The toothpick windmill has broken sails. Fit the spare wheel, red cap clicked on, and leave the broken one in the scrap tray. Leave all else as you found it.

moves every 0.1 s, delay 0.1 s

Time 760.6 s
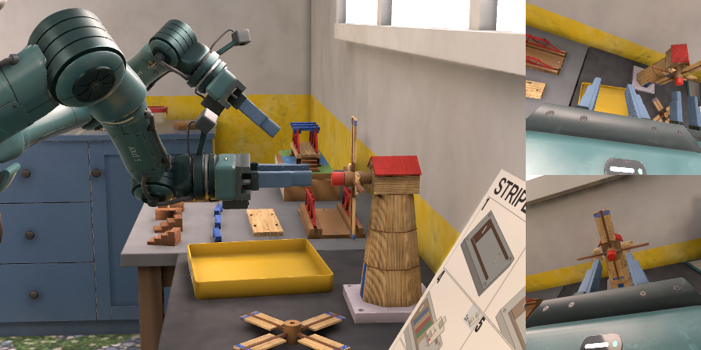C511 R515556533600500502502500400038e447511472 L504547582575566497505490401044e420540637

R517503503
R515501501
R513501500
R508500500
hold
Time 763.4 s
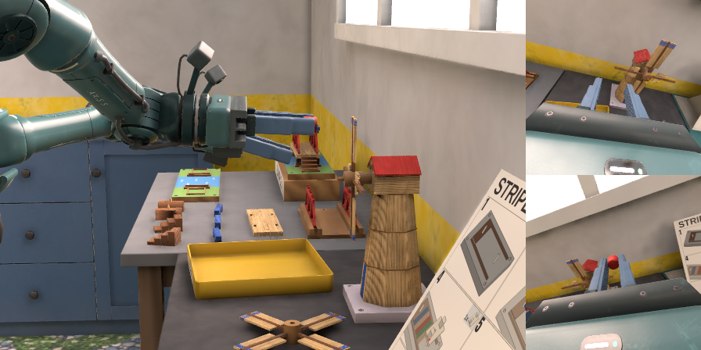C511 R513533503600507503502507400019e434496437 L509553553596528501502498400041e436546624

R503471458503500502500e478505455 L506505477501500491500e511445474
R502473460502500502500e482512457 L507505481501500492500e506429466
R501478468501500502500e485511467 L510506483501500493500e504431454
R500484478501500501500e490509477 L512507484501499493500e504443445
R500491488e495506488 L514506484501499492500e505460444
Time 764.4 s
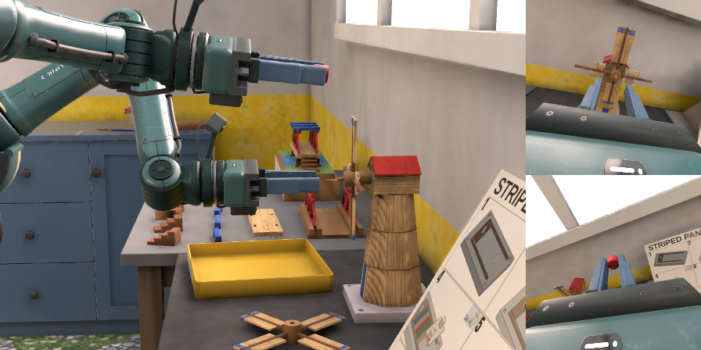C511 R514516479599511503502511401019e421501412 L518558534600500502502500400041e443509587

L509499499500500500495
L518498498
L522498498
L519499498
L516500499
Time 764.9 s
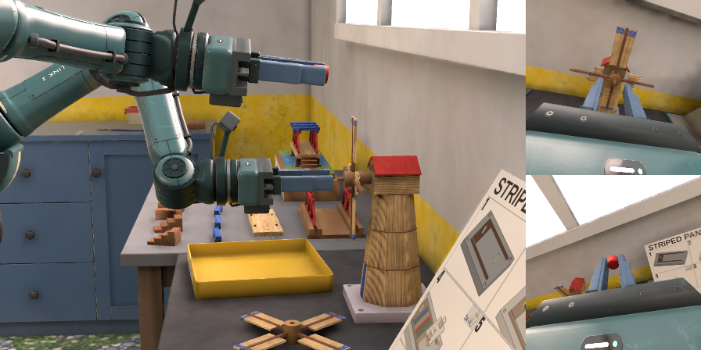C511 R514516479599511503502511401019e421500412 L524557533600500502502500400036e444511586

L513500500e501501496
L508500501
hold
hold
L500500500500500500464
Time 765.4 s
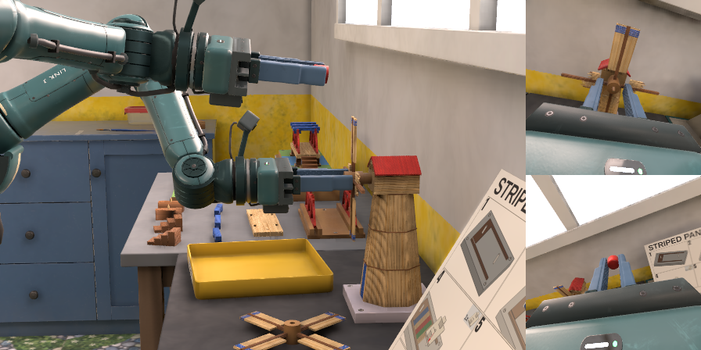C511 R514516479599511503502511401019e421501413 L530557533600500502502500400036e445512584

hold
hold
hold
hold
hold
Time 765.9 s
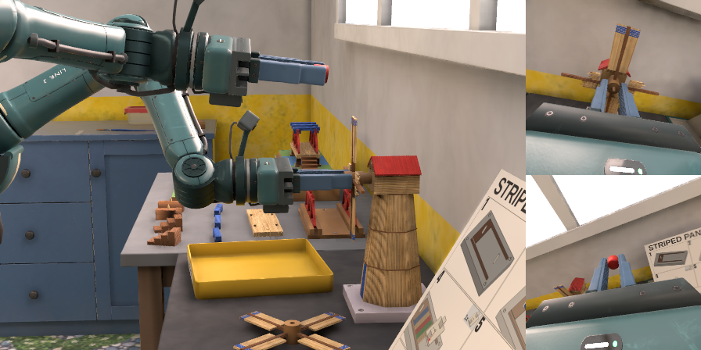C511 R514516479599511503502511401019e421501413 L530557533600500502502500400021e445512584

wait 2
L490500499
L481500499
L475500499
L475501500500500501500
L477503504499500505500
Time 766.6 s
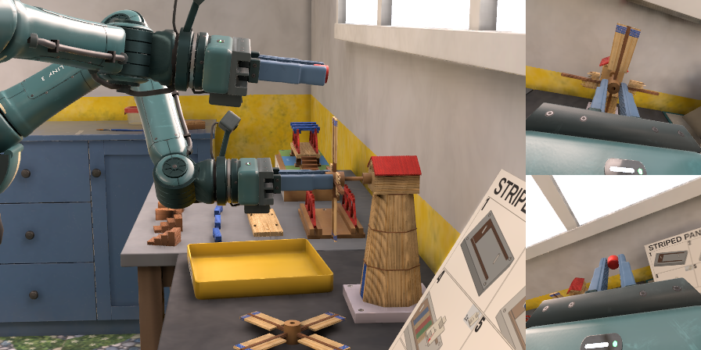C511 R514516479599511503502511401019e421501413 L520557533600500502502500400021e443509586

L480506508499500510500
L482508512500500515500
L483510515500499518500
L482511517499499520500
L482512517499500521500e483497530
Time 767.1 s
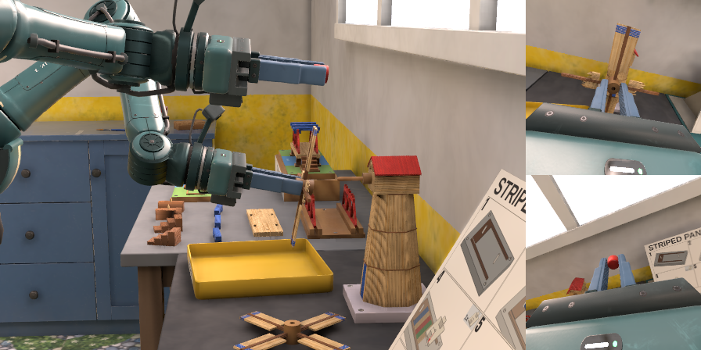C511 R514516479599511503502511401019e421501412 L511561539597523502502500400021e438505593

L483512516499500520500e486503532
L484513517499500520500e488508530
L486512517500500520500e488505525
L488512517499500520500e488503519
L490512517499500520500e491508519
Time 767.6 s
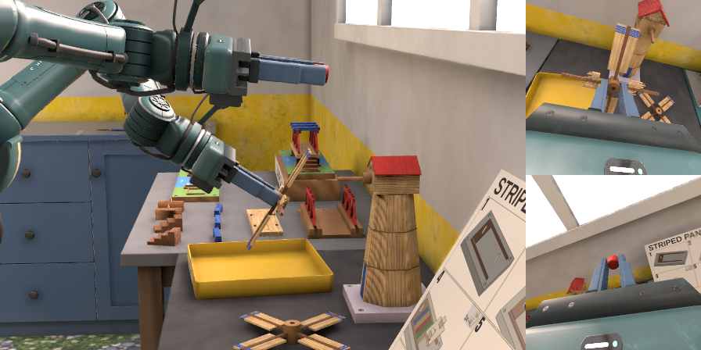C511 R514516479599511503502511401019e421501412 L503567548582557502502500400021e430505608

L491513517499500520500e495512518
L492513517499500520500e496510514
L493513517500500520500
L494513518500500520500
L496513518499500520500
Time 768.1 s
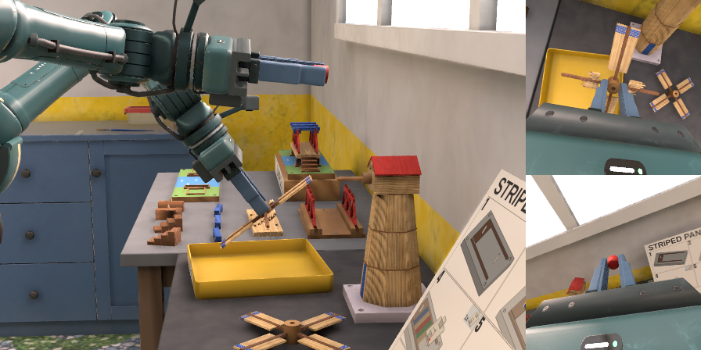C511 R514516479599511503502511401019e421501412 L499574557557582501502500400021e427510616

L496513518499500520500
L497512518499500520500
L497512518500500520500
L497512518500500520500
L496514517500500520500
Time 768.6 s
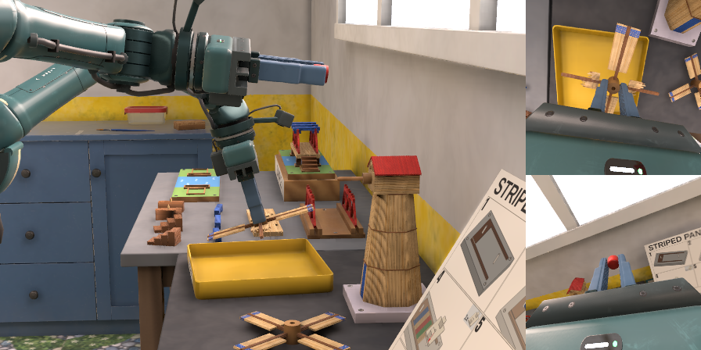C511 R514516479599511503502511401019e421501413 L497581567523597500502500400021e430515618

L497516516499500518500
L498521511499500513500
L499523506500500507500e508508496
L499515503
L500505501
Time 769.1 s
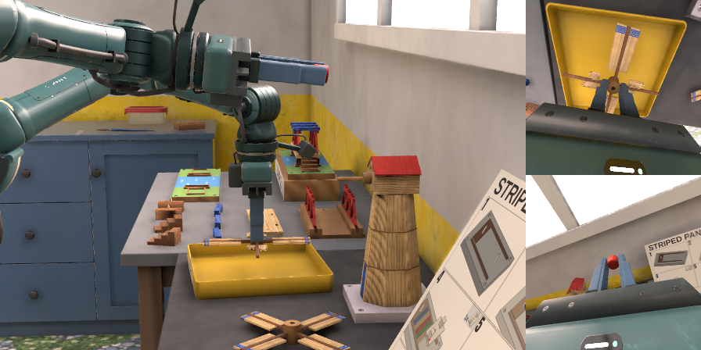C511 R514516479599511503502511401019e421501413 L496591573499600500502500400021e436521615

hold
hold
L500507500
L500515500
L500519500
L500517500
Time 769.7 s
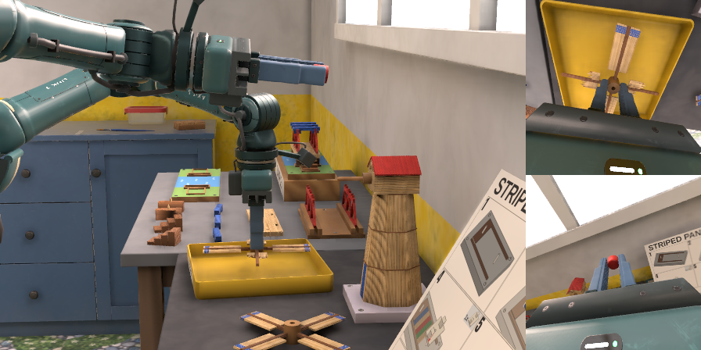C511 R514516479599511503502511401019e421501413 L496594573500600500502500400021e437523615

L500514500
L500510501
L500505500
L500502500
hold
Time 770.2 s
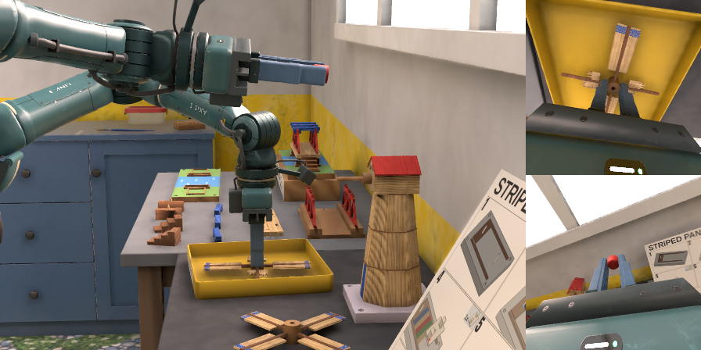C511 R514516479599511503502511401019e421501412 L496600573500600500502500400021e438525616

hold
L500501500500500500519
hold
hold
hold
hold
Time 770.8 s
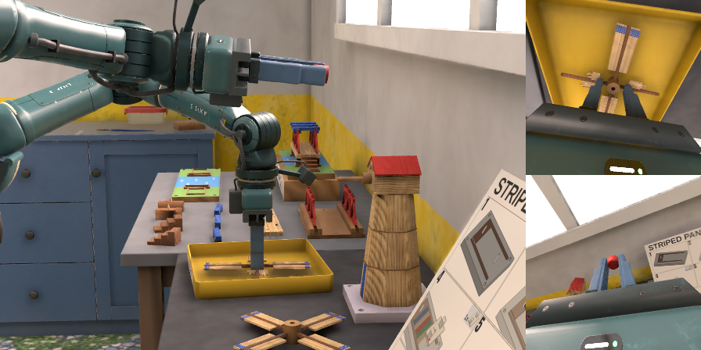C511 R514516479599511503502511401019e421501412 L496601573500600500502500400040e438526615

hold
L500494500
L500484500
L501472496
L502463489
L504467476e505483482
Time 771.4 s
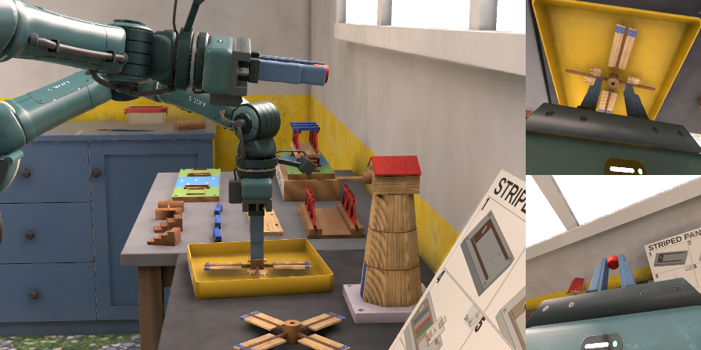C511 R514516479599511503502511401019e421501413 L496592572500600500502500400040e437522614

L507482462
L509496452
L509501449
L509502449
L509501449e517501459
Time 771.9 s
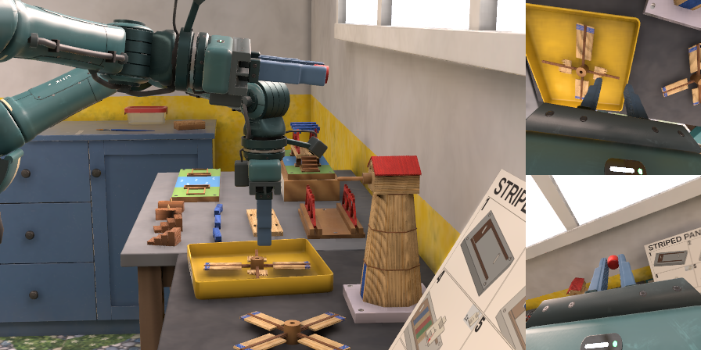C511 R514516479599511503502511401019e421500413 L500586550500600500502500400040e446520597

L509502449e515502457
L509502450e513505456
L509502450
L509502450
L509502450
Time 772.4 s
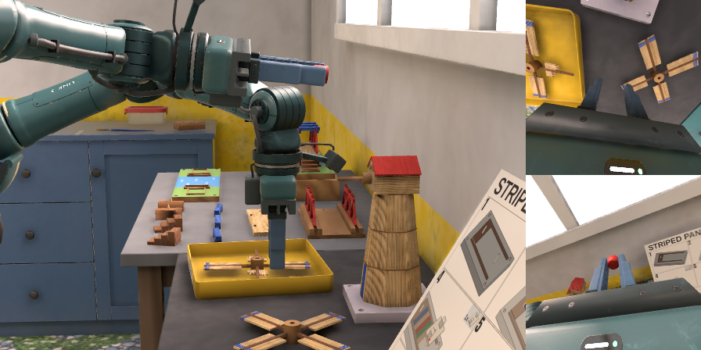C511 R514516479599511503502511401019e421501413 L504586526500600500502500400040e451522578

L509503450
L508507459
L505512474
L503512489
L501506497
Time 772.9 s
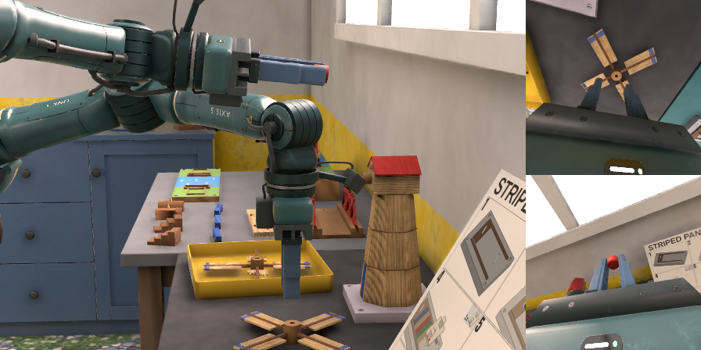C511 R514516479599511503502511401019e421501413 L507589503500600500502500400040e452531554

hold
L500500500
hold
L500505500500500500496
L501512500
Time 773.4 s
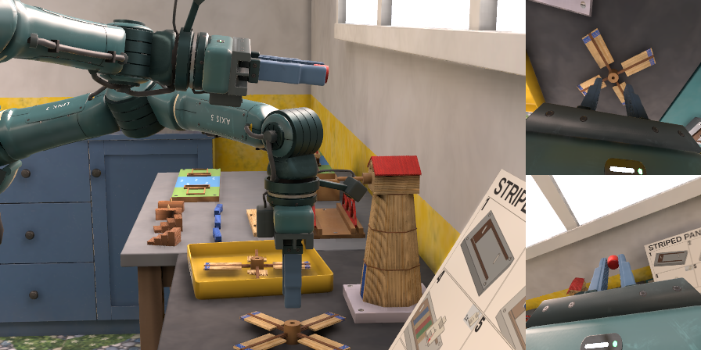C511 R514516479599511503502511401019e421501413 L507591503500600500502500400040e453532554

L501517501
L501517500
L500515500
L500514500
L500510500
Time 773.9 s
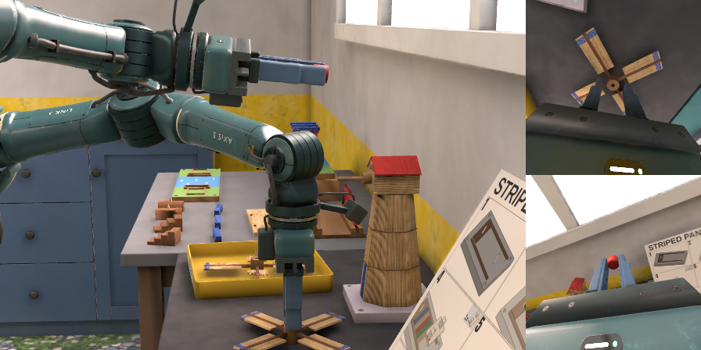C511 R514516479599511503502511401019e421501413 L508599503500600500502500400036e453535554

L500505500
hold
hold
L500500500500500500464
hold
hold
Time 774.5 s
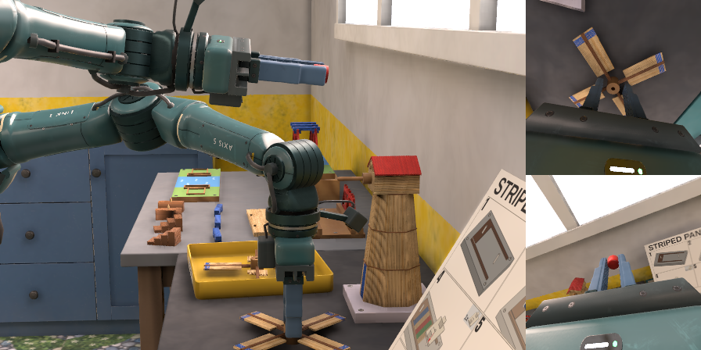C511 R514516479599511503502511401019e421501413 L508601503500600500502500400033e454537554

hold
hold
hold
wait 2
L500488500
L500475501500500499500
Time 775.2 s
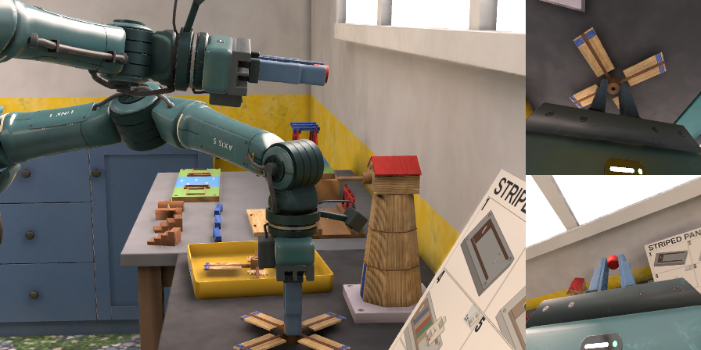C511 R514516479599511503502511401019e421501413 L508600503500600500502500400020e454536554

L498467505500500493500e495468515
L495468510501500486500
L493474513501499482500
L493480513501500482500
L493484513501500482500
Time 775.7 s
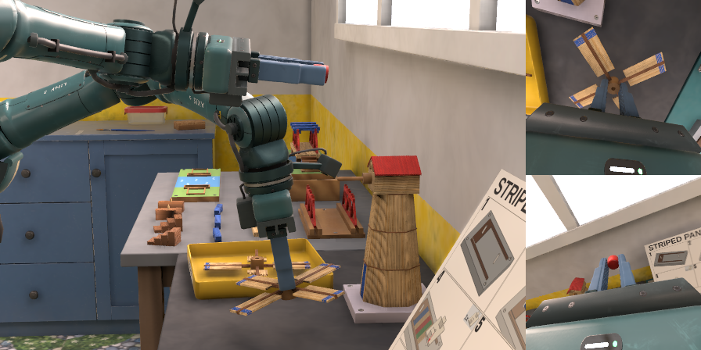C511 R514516479599511503502511401019e421500412 L506586507521598501502500400020e451520563

L493484513501500481500
L493484513501500481500
L494484512501500481500
L496485513501500481500
L499485513501500481500e478475502
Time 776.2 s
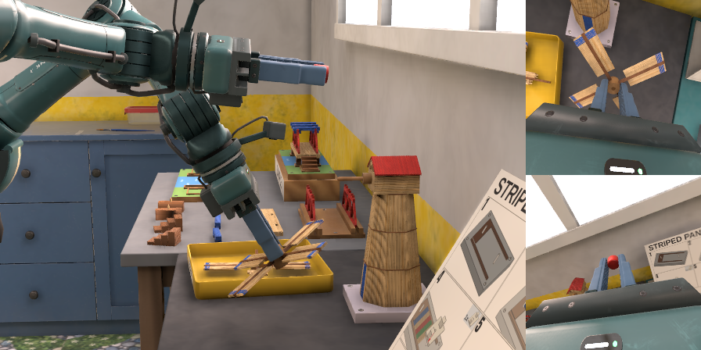C511 R514516479599511503502511401019e421500412 L503577513553585501502500400020e441504573

L501485513501500481500
L502485513501500481500e486486504
L503485513501500481500e494495509
L505485513500500481500e498499509
L508486513500500480500e503504511
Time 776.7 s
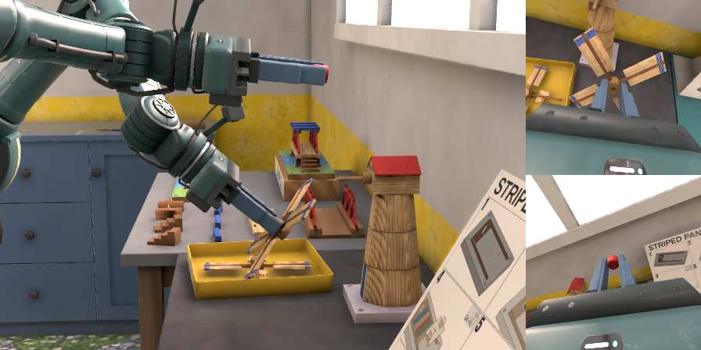C511 R514516479599511503502511401019e421501412 L503570520579562501502500400020e433495576

L509486513501500480500e506508511
L511487513501500480500
L511487513501500480500
L511487513501500480500
L511488513501500481500
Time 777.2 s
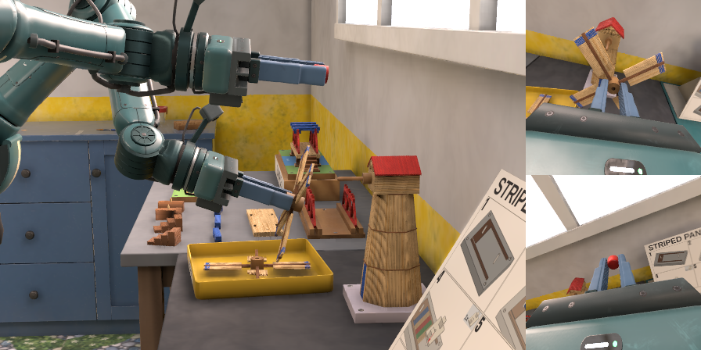C511 R514516479599511503502511401019e421501413 L509563527595530502502500400020e435498580

L513488513501500481500
L513489512501500482500
L516492508500500487500
L517495505500500493500
L512498502
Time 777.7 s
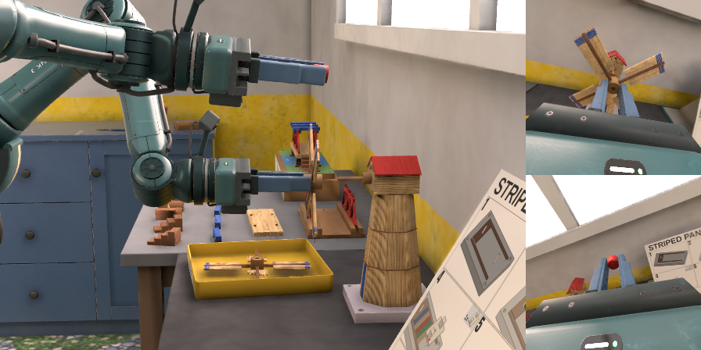C511 R514516479599511503502511401019e421501413 L516557533600501502502500400020e439502579

hold
L500500500
hold
hold
L502499500
L505499500
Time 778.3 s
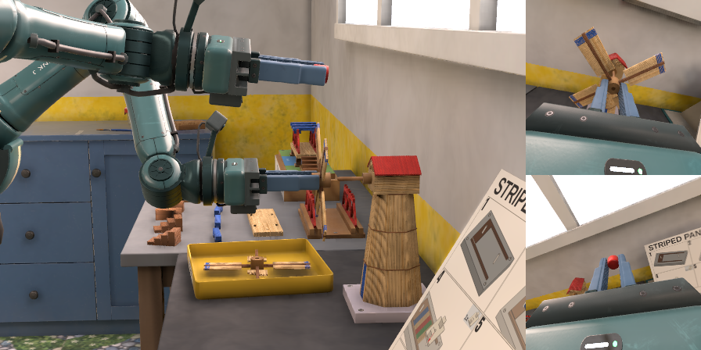C511 R514516479599511503502511401019e421501413 L518557533600500502502500400020e440504579

L506499500
L506500500
L505500500
L506500500
L506500500
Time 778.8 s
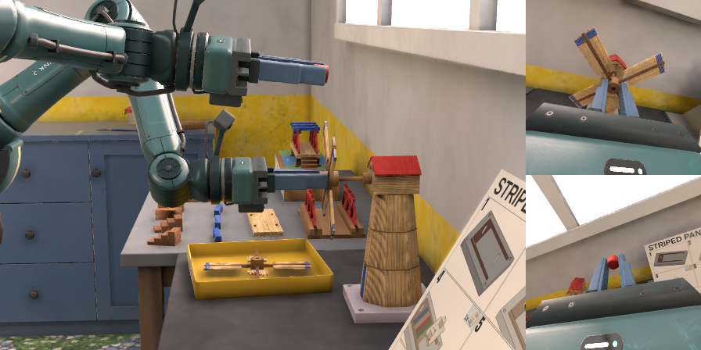C511 R514516479599511503502511401019e421501413 L522557533600500502502500400020e441504579

L506501500
L505500500
L505500500
L506500500
L506500500
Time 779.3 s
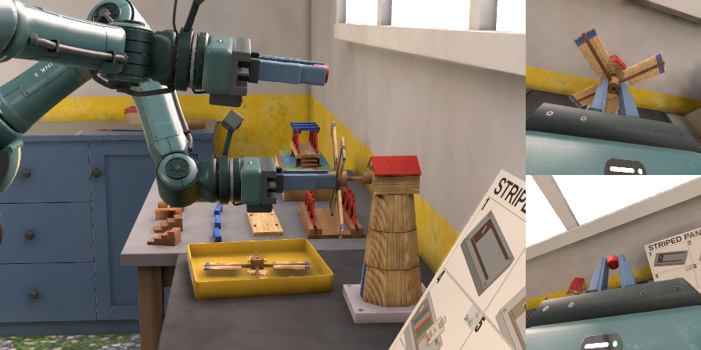C511 R514516479599511503502511401019e421501413 L524557533600500502502500400020e442505579

L506500500
L506500500
L506500500
L506500500
L505500500
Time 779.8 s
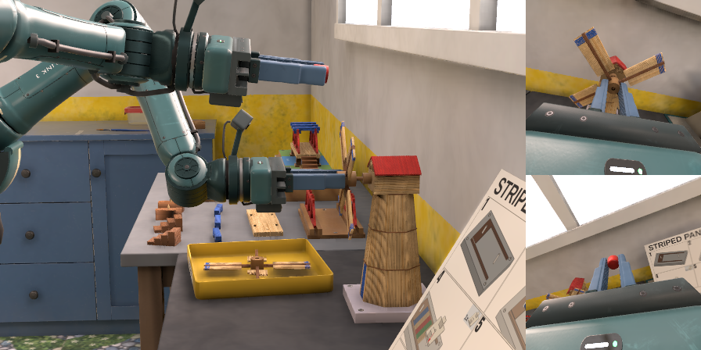C511 R514516479599511503502511401019e421501413 L527557533600500502502500400020e442506579

L505500500
L506500500
L506500500
hold
L502500500
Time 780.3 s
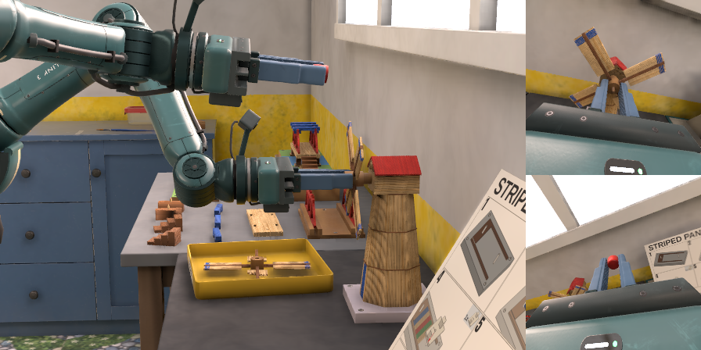C511 R514516479599511503502511401019e421501413 L530557533600500502502500400020e443507579

hold
hold
L500500500
hold
hold
hold
L501500500500500500518
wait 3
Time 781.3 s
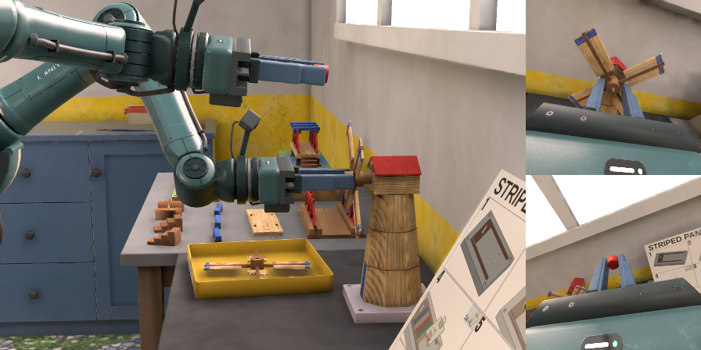C511 R514516479599511503502511401019e421501413 L530557533600500502502500400035e443507579

hold
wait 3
L496500500
L486500500
R500502504 L476498503500499501500
R500509513 L469494514500496505500
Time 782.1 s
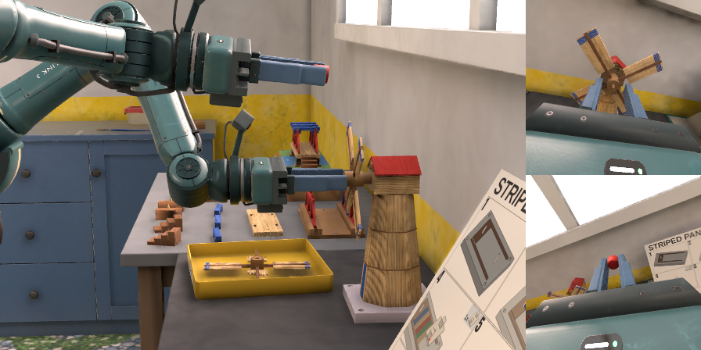C511 R514516479599511503502511401019e421501413 L526557533600501502502500400038e443506579

R500517524499500499500 L470490527499493509500e478480525
R499525535497500498500 L478485540499491511500e476488544
R498530543497500497500 L487482548500491512500e477501558
R497532546498500497500 L494481552500492512500e478511563
R497531546498500497500 L497481553499492511500e477514556
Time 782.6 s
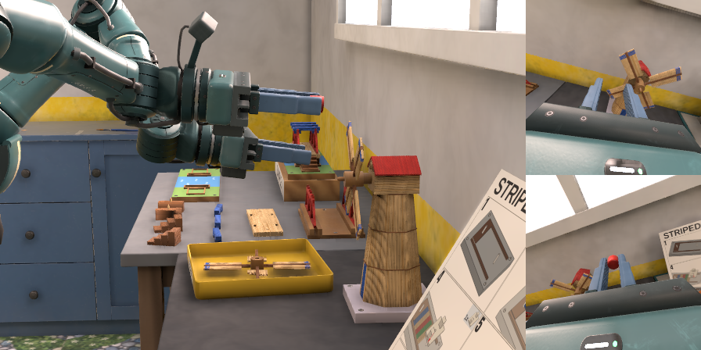C511 R514528496600509503502508400019e431500424 L515550551597518515515501401038e433501597

R497531546498500497500 L500481553499492510500e477516547
R498531546497500497500 L501480553500493509500e475513538
R499532545497500498500 L500480553500493510500e477514532
R503533544497500498500 L498482548500493509500e481511525
R509534542498500497500 L498486538500494508500
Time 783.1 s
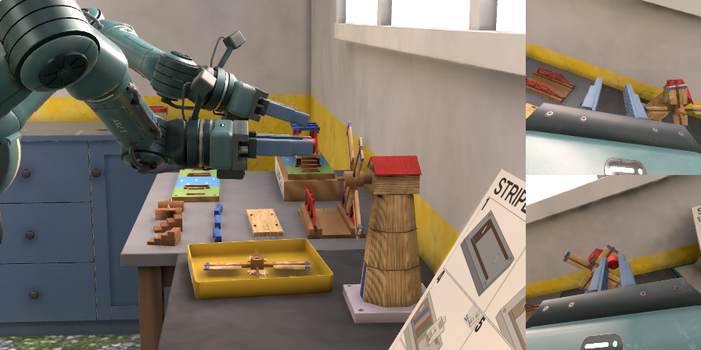C511 R513545520600504502502504400019e444505450 L515540579589536527527504404038e421508621

R513531536498500497500 L498491525500496505500
R515524525498500497500 L499496511
R514516515498500498500
R508508506 L500499500
R502502501
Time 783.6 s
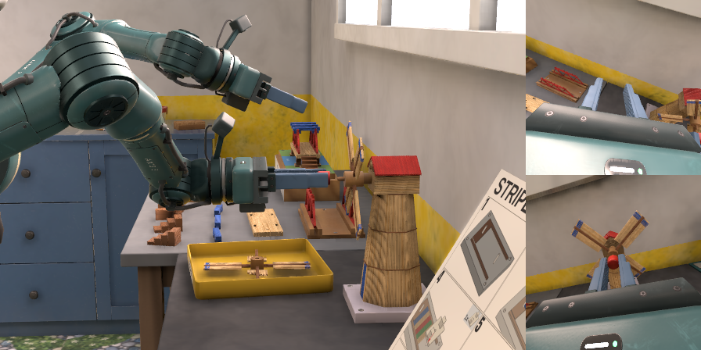C511 R520558534600500502502500400019e451517470 L515537588586541531531506405038e416510626

hold
hold
R501500500
R503500500
R505500500
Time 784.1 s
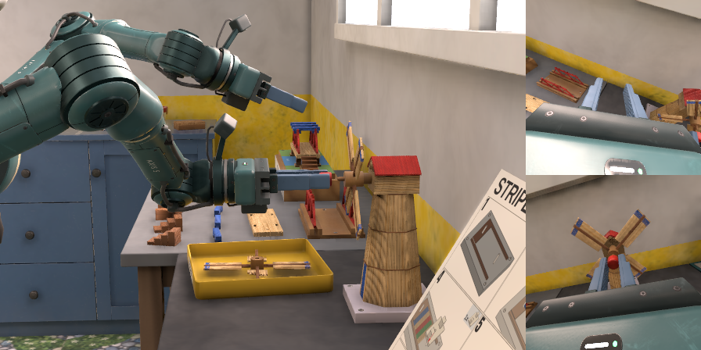C511 R520558534600500502502500400019e451517470 L514536588586541531531506405038e416510626

R506500500
R506500500
R506500500
R506500500
R506500500
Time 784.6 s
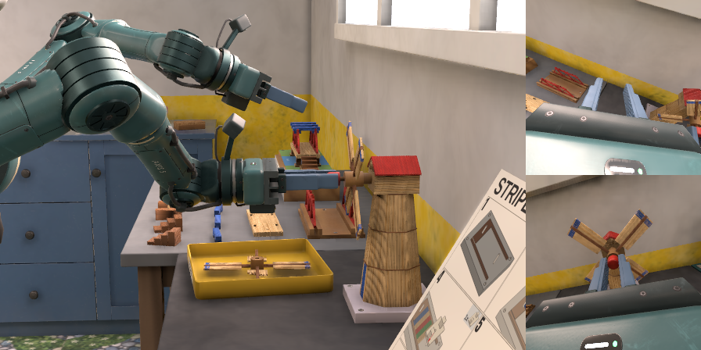C511 R523557534600500502502500400019e451518470 L514536588586541531531506405038e416510626

R506500500
R506500500
R507500500
R507500500
hold
hold
